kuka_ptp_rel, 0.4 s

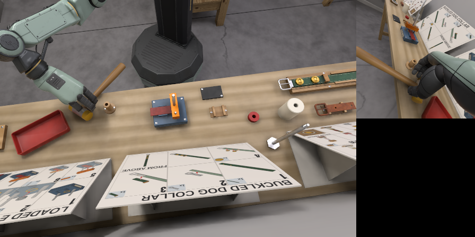R joints -4 59 49 38 -101 -74, 768 168 45, 0 0 -100, 4 100 0, 40, tips 19 27 149, 30 86 150, 8 86 150, -14 48 80. Torso joints 511. Base. Camera 866 622 708, -29 -18 -94, -50 87 -1

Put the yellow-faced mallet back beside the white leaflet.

PTP_REL {A1 -0.02, A2 -1.00, A3 -1.47, A4 -0.28, A5 1.97, A6 -1.52}
GRIP(40.2)
